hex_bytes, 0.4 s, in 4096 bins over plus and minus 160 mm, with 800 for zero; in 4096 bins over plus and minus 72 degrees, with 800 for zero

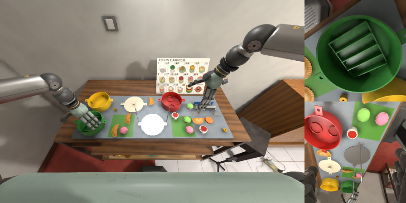R 241 422 374, -38 92 -4, 25 7 -97, 126, tips 0 -75 145, 23 74 147, 0 74 147, -23 74 147. L -414 603 321, 5 100 -4, -82 6 57, 126, tips 0 99 129, 23 -98 132, 0 -98 132, -23 -98 132. Base. Head 0 52. Camera 700, 0 79 61, 100 0 0

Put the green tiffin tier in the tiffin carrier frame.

8017FE80180080080000080080080080080080080080080080080080080581B99E7F97F37F2000800800800800800800800800800800800800800800800800800
